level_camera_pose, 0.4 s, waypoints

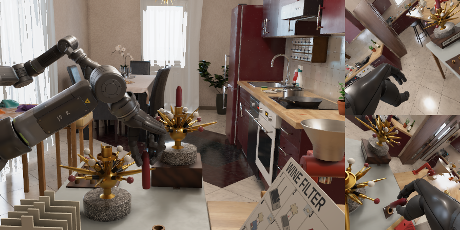R -61 287 842, 0 100 0, 81 0 59, 14, tips 15 30 124, 24 58 126, 7 60 125, -10 41 57, -21 41 52. L -330 209 1577, 8 100 0, -99 8 -9, 25, tips 15 -27 124, 23 -67 126, 6 -67 126, -10 -40 66, -21 -39 59. Base. Camera 1391, 0 20 98, 100 -2 0
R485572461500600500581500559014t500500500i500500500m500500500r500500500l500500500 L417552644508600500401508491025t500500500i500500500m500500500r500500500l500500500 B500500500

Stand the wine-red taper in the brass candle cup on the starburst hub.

R470557474500600500581500559000t501509498i499494498m499496499r499501499 L418552644509600500401508491025t500501500
